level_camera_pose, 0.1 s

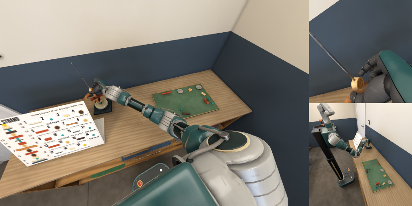R -396 485 446, -91 41 -5, -5 1 100, 22, tips 15 21 125, 15 73 126, 6 44 69, -10 41 62, -22 40 56. Base. Head -28 55. Camera 687, 0 82 57, 100 0 0
R401621361409541495495501600022t500500500i500500500m500500500r500500500l500500500 B500500500 E500500

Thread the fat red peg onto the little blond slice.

R406620362409541495495501600023t500499500i500499500m500500504r500499502l500500501
